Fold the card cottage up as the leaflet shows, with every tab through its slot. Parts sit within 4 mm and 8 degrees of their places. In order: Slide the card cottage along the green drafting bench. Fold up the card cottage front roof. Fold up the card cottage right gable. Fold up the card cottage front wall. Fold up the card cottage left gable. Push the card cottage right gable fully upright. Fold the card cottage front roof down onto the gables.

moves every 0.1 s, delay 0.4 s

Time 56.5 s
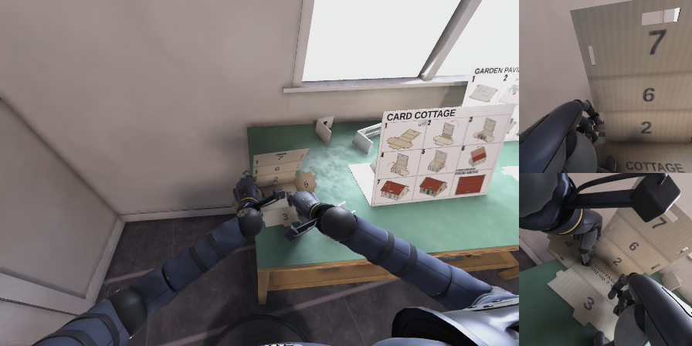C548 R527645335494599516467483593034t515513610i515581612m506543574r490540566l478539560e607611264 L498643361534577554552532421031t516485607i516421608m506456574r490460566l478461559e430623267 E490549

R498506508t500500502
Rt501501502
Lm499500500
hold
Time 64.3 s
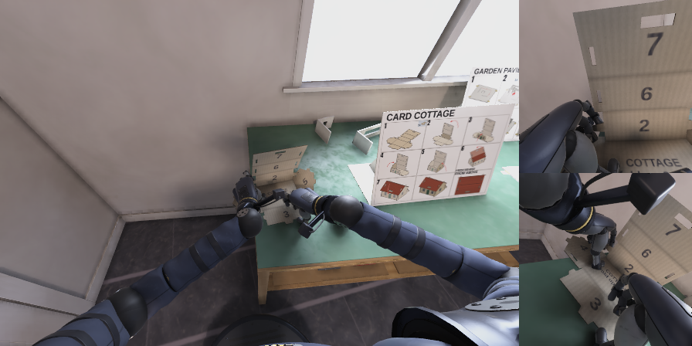C548 R526646338489599511445485582028t516516607i516576607m506544575r490540566l479539560e613603270 L498643361534576555553533421036t518489609i515420610m506457575r490460566l478461559e430623267 E490549

R498492505t499503499
R498492506498500499500t499503499 Lt494506499
R498493506496500497500t499503499
R498493507495500496500
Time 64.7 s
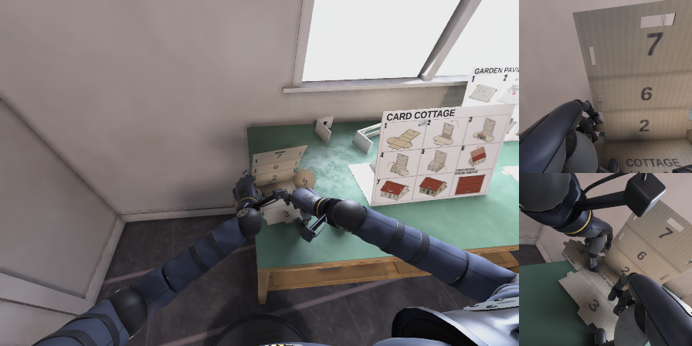C548 R525645338485597517446477581029t517516607i516576607m506544575r490540566l479539560e614603267 L498643361534576555553533421036t518489609i515420610m506456574r490460566l478461559e430623267 E490549

R497493507495500497500
R498496506496500498500
Rt499503498
R499500504
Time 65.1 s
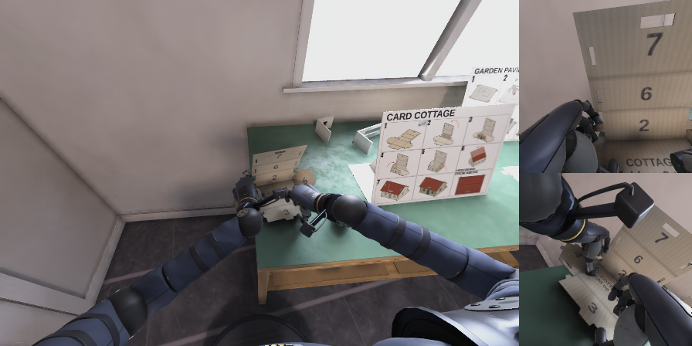C548 R525642339487598515446480582028t517517607i516576607m506544575r490540566l479539560e614602270 L498643361534576555553533421036t518489609i515420610m506456574r490460566l478461559e430623267 E490549

Rt498503499 Lm500501500
hold
hold
R498499506500502500500t499502499 Lt495506499
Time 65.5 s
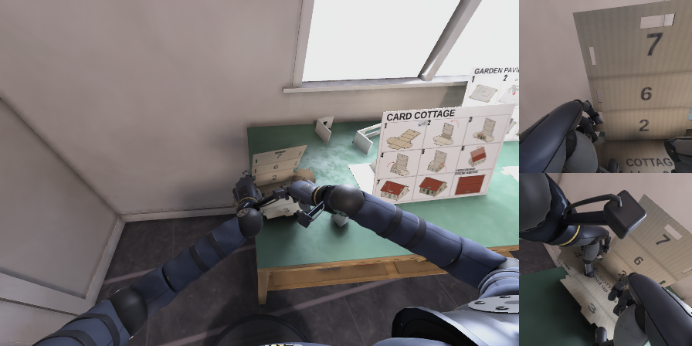C548 R525640339490599509445487583027t517517606i516576607m506544575r490540566l479539560e612601274 L498643361534576555553533421036t518489609i515420610m506456574r490460566l478461559e430623267 E490549

R498496509499505499500
R498493511498507499500t499501499
R499493512498507499500
R500494514499507500500 Lm500500499
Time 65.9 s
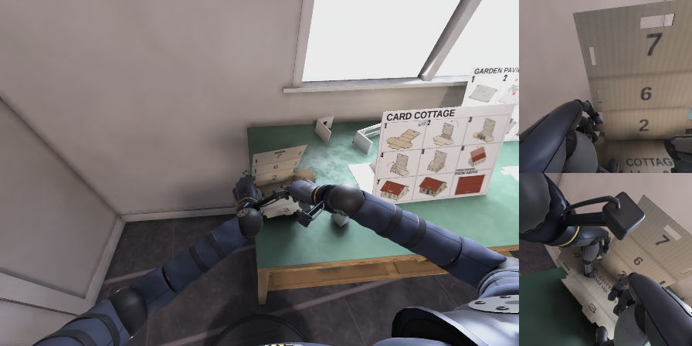C548 R525639340490599509445487583026t516518606i516576607m506544575r490540566l479539560e612601274 L498643361534576555553533422035t518489609i515420610m506457575r490460566l478461559e430623267 E490549

R501494515499507501500t500501500
R502495515499506502500
R503498514498505502500t499500500
R504502513497505502500
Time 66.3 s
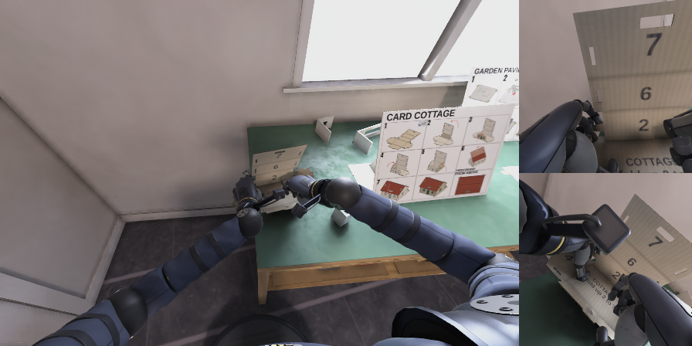C548 R524636342492599507452489587026t515518606i516576607m506544575r490540566l479539560e609603277 L498643361534576555553533421035t518489609i515420610m506457574r490460566l478461559e430623267 E490549

R503505510495505502500
R503507507494505501500t500503500i500497499m500500499r500500499
R502506505494506499500t501505500i501495499m500500497r500500497l500500498 Lt496506499
R502505503495506498500i501495499l500500497
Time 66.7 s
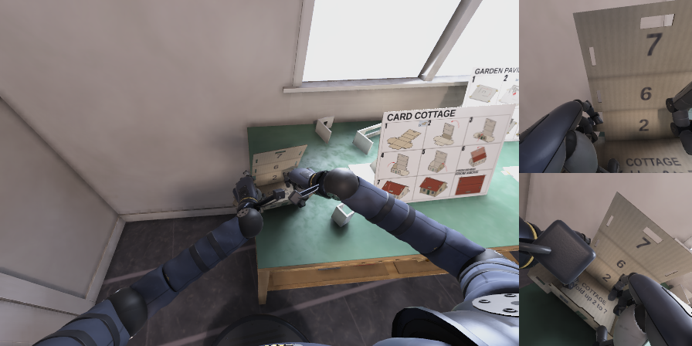C548 R525634348490599506460490591026t516519606i516576607m506544575r490540566l479539560e607604280 L498643361534576555552533421036t518489609i515420610m506457574r490460566l478461559e430623266 E490549

R501504502495504499500t501505499i501495499m500500497r500500497 Lm499500500
R501502501495504500500t500505499i500496499m500500497r500500497l500501498
R502501500496504500500t500506499i500496499m500500497l500501498 Lm500500501
R502501499497502500500t501506499i501495499m500500497r500501498
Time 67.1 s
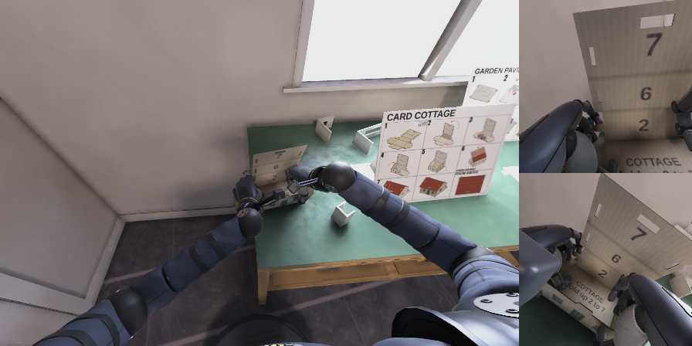C548 R526636350489599499468497595023t516520606i517573607m506544574r490540565l479539559e604605282 L498643361534576555552533421036t518489609i515420610m506457574r490460566l478461559e430623266 E490549

R502500498t501507498i501495499r500501498l500500498
R502500498t501507498i501495499m500500498
R501501497500500501500t501507498i501495499r500501498
R501500497t501507498i501494499m500500499l501501499
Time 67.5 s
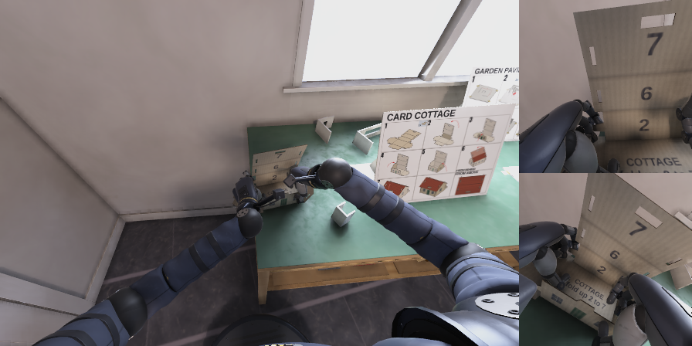C548 R527637350490599493474504596014t517526605i517567606m506544570r490540562l478540556e602606283 L498643361534576555553533421036t518489609i515420610m506457574r490460566l478461559e430623266 E490549

R502500497499500501500t501507498i501494499m500500499
R502501497t500507498i500494499
R501501498t500507498i500494499 Lm500499500
R501500499t500507498i501494499
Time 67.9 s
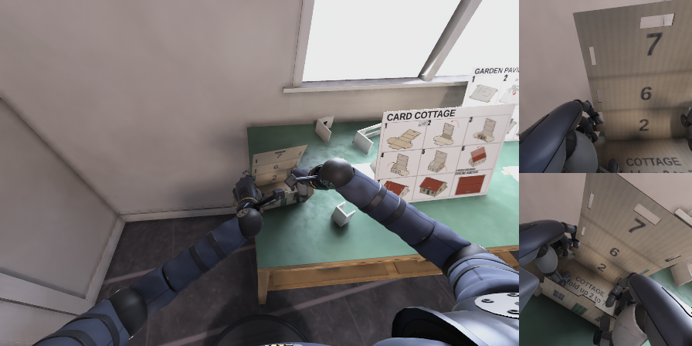C548 R527637349489599492474505597004t518533604i519561604m506544567r490541559l478540554e603606283 L498643361534576555552533421036t518489609i515420610m506457574r490460566l478461559e430623266 E490549

R501500500500500500500t500508497i501493498m500501499r499500499
Rt501509496i502491497l500500499 Lm500500501
Rt501511494i502490495m500501498r500501498
R500502501m500500499
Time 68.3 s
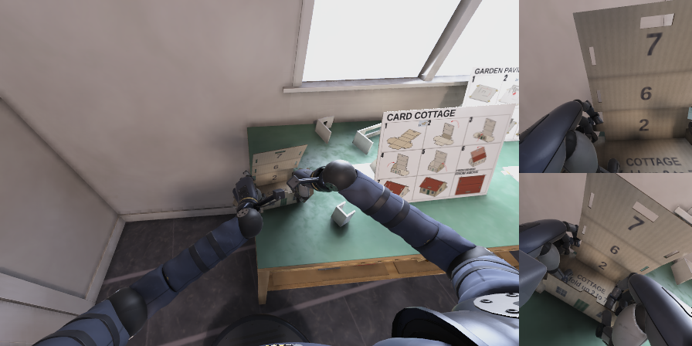C548 R528637347488599491474506597000t519540603i519555604m506544566r490542559l479541553e604605281 L498643361534576555552533421036t518489609i515420610m506457574r490460566l478461559e430623266 E490549

Rt501513492i499488492
R501504501t502514492i502487492
R501506501
hold
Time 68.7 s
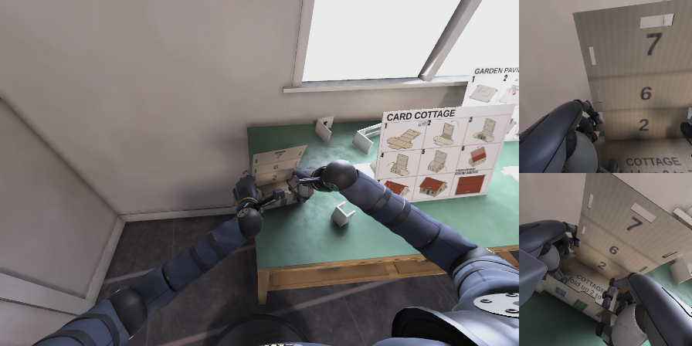C548 R528637347488599492475505597000t519541604i523554606m506545565r490542558l478541552e604605281 L498643361534576555552533421036t518489609i515420610m506456574r490460566l478461559e430623266 E490549

Rt503515491i503486491
hold
Rt503516491i503485490m500500499l500501499
L500507500
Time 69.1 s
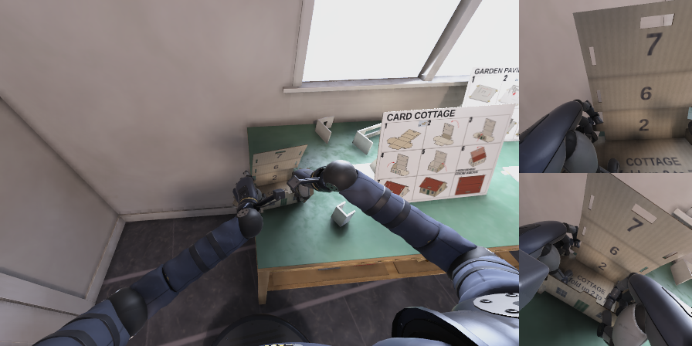C548 R528637347488599492474505597000t518541604i519554606m506545564r490543557l479541552e604605281 L498643361534576555552533421036t518489609i515420610m506456574r490460566l478461559e430623267 E490549

R502506499 L500503501
L499499502
L497494504e495496505
L493491504
L486489501t500496500
L481490496500501501500t502489498i501504498
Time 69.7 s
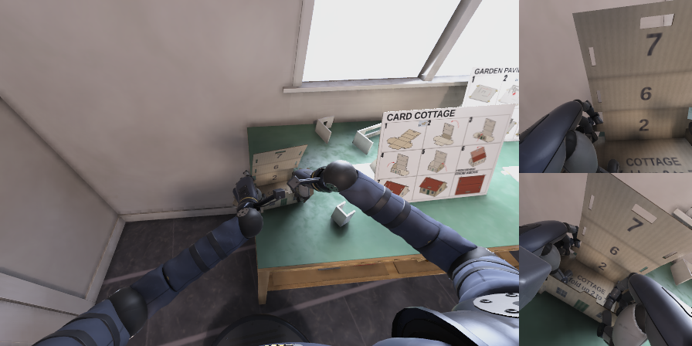C548 R528637347488599492474505597000t518541604i519554606m506545563r490543557l478542551e605605281 L498643361534577554552532421037t517491609i515420610m506456575r490460566l478461559e430623267 E490549

L483490484499505503500t502488499i501504499m500500499
L489490473498510506500t502493498i501502498e468495491
L496493472498514508500t501495499i500502499e469492495
R501506499t503517490i503484489r499500499 L502496478498515509500t500500499i500500499
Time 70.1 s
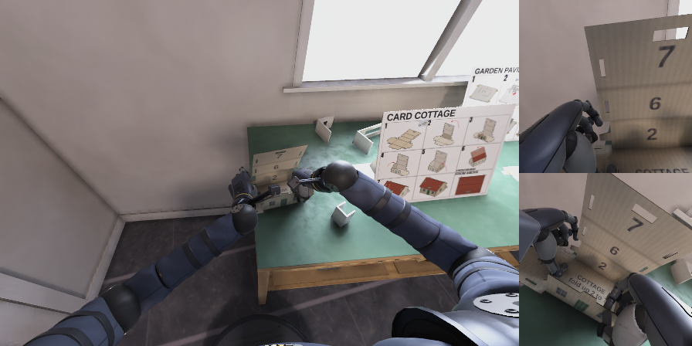C548 R528637347488599492474505597000t518541604i519554606m506545563r490543557l478542551e605605281 L493639361534577554552533421039t514492609i515420610m506456575r490460566l478461559e427621267 E490549

L504498485497516509500
L503499490497516509500t500501500
L502500494497516509500
L501500496497516508500
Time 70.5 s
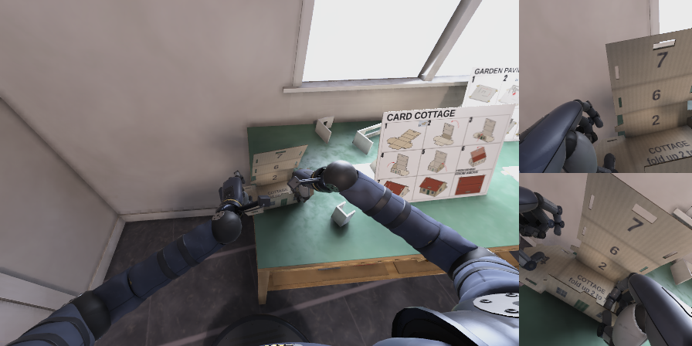C548 R528637347488599492474505597000t518541604i519554606m506545563r490543557l478542551e605605281 L489635351534581547535536413026t516482607i516424608m506456574r490460566l478461559e415619264 E490549

L501501497497516508500
L501501497497515509500e485480515
L501502498497515509500
L500503498497516509500
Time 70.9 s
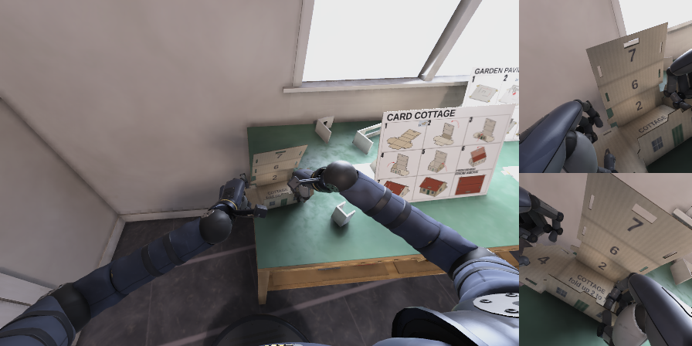C548 R528637347488599492474505597000t518541604i520554606m506545563r489543556l478542551e605605281 L491635346533587536509535407028t516483607i516424607m506456574r490460566l478461559e407614267 E490549

L500504498497516509500
L500504498497516509500
L499505498497516509500
L498506498497515508500
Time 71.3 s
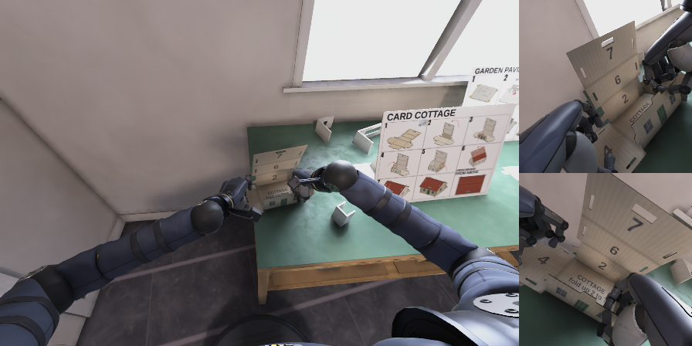C548 R528636347488599492474505597000t518541604i520554606m506545563r489543556l478542551e605605281 L491635344528593525483531406028t516483607i516424607m506456574r490460566l478461559e401606273 E490549

L498507498497515508500e495478514
Re502498500 L499507498497516509500e497477515
L498507499498516509500e499478514
L499507498498514508500
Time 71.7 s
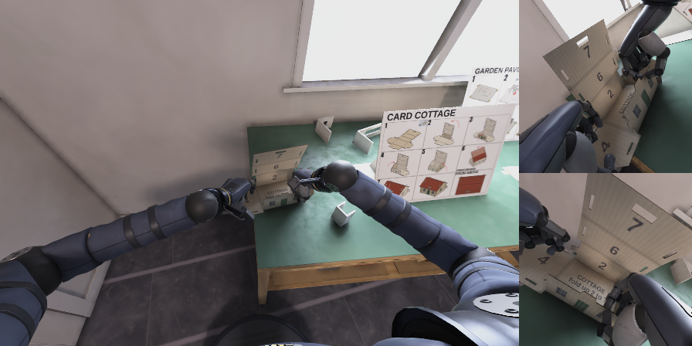C548 R528636347488599492474505597000t518541604i520554606m506545563r489543556l478542551e605605281 L490638342520597516457523413028t516483607i516424607m506456574r490460566l478461559e397597278 E490549

L499504499498509505500
Rt504516491
hold
hold
